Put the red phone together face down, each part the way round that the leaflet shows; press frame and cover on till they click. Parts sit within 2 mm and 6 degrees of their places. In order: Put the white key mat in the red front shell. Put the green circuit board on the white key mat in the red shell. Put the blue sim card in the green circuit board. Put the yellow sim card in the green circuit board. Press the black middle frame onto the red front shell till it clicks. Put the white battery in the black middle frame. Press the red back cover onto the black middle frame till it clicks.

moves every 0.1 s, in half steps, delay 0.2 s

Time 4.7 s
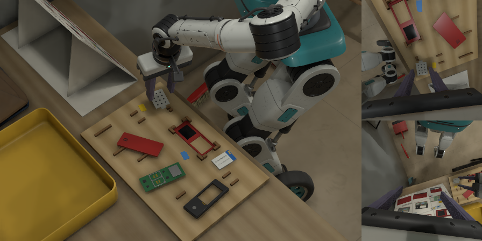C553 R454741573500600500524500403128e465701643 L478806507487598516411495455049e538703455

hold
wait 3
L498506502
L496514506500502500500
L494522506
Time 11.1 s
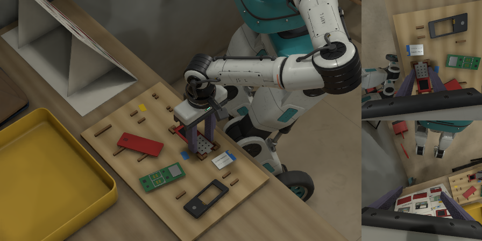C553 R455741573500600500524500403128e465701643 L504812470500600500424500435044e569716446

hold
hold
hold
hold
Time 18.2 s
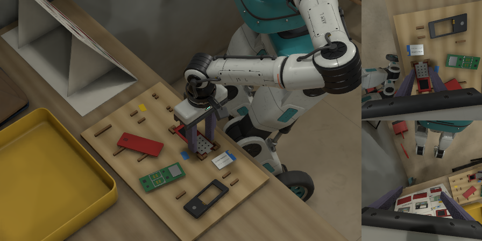C553 R455741573500600500524500403128e465701643 L504811470500600500424500435025e569716446

hold
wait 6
L498502500
L498506500
L500508500
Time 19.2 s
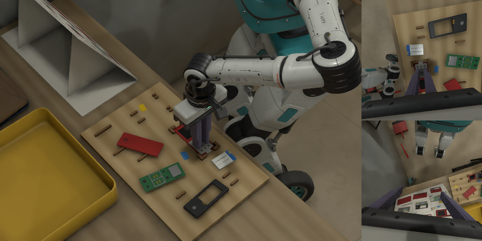C553 R455741573500600500524500403128e465701643 L504811470500600500424500435014e569716446

L504506500
L506504498
L506504498
L506504498
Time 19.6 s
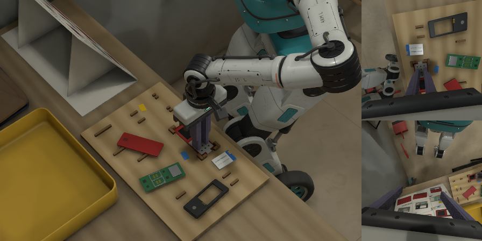C553 R455741573500600500524500403128e465701643 L504812470500600500424500435014e569716446

L506498500
L504494500
L498494500
L496496502500500500532
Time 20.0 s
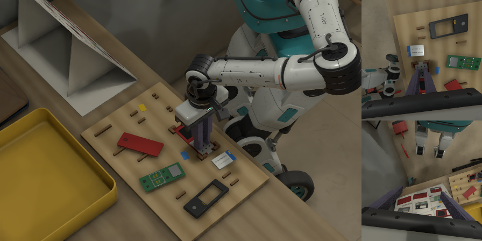C553 R455741573500600500524500403128e465701643 L505811470500600500424500435014e570717446

hold
hold
hold
hold
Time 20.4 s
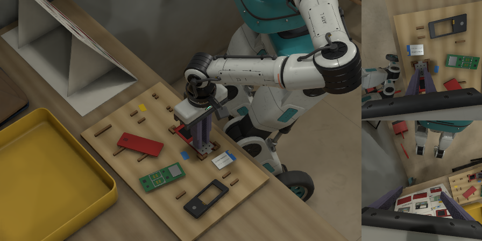C553 R455741573500600500524500403128e465701643 L504811470500600500424500435018e570716446

hold
hold
hold
L500496500500486500517
L500492500500468500500
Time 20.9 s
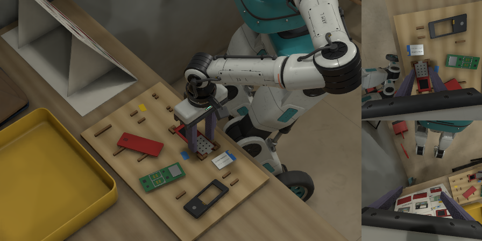C553 R455741573500600500524500403128e465701643 L504811470500600500424500435046e570716446

L500492500500440500500
L500494498500416500500
L502496498502406500500e514514497
L504496498502404502500
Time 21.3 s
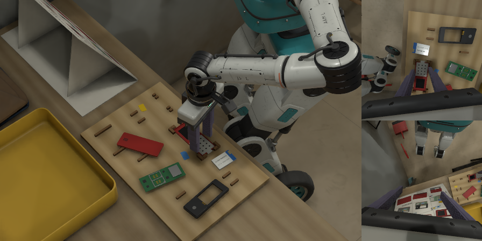C553 R455741573500600500524500403128e465701643 L504809470500600500458500409061e570716446

L504500498500402500500
L502500498500404500500
L502502496500412500500
L502506498502422500500
